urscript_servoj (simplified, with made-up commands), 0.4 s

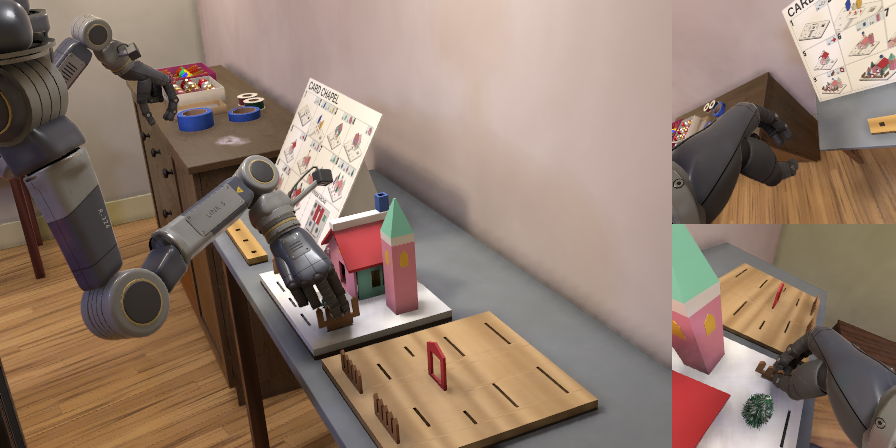R joints 35 22 -68 92 -23 -107 119, 468 -234 44, 29 -4 -95, 1 -100 4, 0, tips 15 39 124, 24 54 126, 6 54 125, -10 42 57, -22 41 53. L joints 107 46 -61 120 48 -94 10, 333 471 223, 0 1 -100, -91 -42 0, 28, tips 15 -25 124, 24 -68 125, 6 -68 125, -10 -40 66, -21 -39 59. Torso joints 617. Base. Camera 136 -1258 635, 30 87 -39, 93 -36 -9
right: servoj([0.6146, 0.3819, -1.1791, 1.6133, -0.3970, -1.8682, 2.0780])
right: rq_move(255)
right: set_thumb([0.015, 0.039, 0.124])
right: set_index([0.024, 0.054, 0.126])
right: set_middle([0.006, 0.054, 0.125])
right: set_ring([-0.010, 0.042, 0.057])
right: set_little([-0.022, 0.041, 0.053])
left: servoj([1.8627, 0.8083, -1.0594, 2.0917, 0.8366, -1.6446, 0.1702])
left: rq_move(181)
left: set_thumb([0.015, -0.025, 0.124])
left: set_index([0.024, -0.068, 0.125])
left: set_middle([0.006, -0.068, 0.125])
left: set_ring([-0.010, -0.040, 0.066])
left: set_little([-0.021, -0.039, 0.059])
set_torso([0.617])
set_base([0.000, 0.000, 0.0000])

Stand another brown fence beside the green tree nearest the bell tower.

right: servoj([0.5915, 0.3991, -1.1603, 1.5873, -0.3688, -1.8820, 2.0679])
right: set_thumb([0.016, 0.047, 0.122])
right: set_index([0.023, 0.049, 0.124])
right: set_middle([0.006, 0.050, 0.124])
right: set_ring([-0.011, 0.041, 0.057])
right: set_little([-0.021, 0.040, 0.053])
left: servoj([1.8609, 0.8090, -1.0597, 2.0911, 0.8357, -1.6446, 0.1714])
left: rq_move(182)
left: set_thumb([0.015, -0.026, 0.124])
set_base([0.000, 0.000, 0.0002])
